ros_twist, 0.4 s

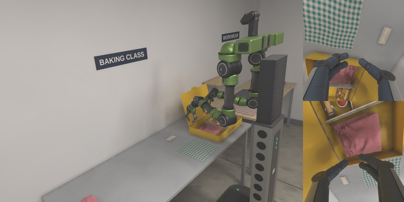R 505 -126 224, 11 6 -99, -98 18 -9, 24, tips 0 -21 145, 12 20 146, -12 20 146. L 505 113 222, 10 -5 -99, 98 17 9, 24, tips 0 21 145, 12 -20 146, -12 -20 146. Base. Camera -578 1489 1040, 72 -61 -32, -67 -73 -10

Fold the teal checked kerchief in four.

right_twist: {linear: {x: -0.001, y: 0.003, z: 0.001}, angular: {x: 0.00, y: 0.00, z: 0.00}}
right_gripper: {position: 0.024}
right_thumb: {thumb_x: 0.000, thumb_y: 0.000, thumb_z: 0.000}
right_index: {index_x: 0.000, index_y: 0.000, index_z: 0.000}
right_middle: {middle_x: 0.000, middle_y: 0.000, middle_z: 0.000}
left_twist: {linear: {x: -0.001, y: 0.002, z: 0.000}, angular: {x: 0.00, y: 0.00, z: 0.00}}
left_gripper: {position: 0.023}
left_thumb: {thumb_x: 0.000, thumb_y: 0.000, thumb_z: 0.000}
left_index: {index_x: 0.000, index_y: 0.000, index_z: 0.000}
left_middle: {middle_x: 0.000, middle_y: 0.000, middle_z: 0.000}
cmd_vel: {linear: {x: -0.030, y: 0.272}, angular: {z: -0.009}}
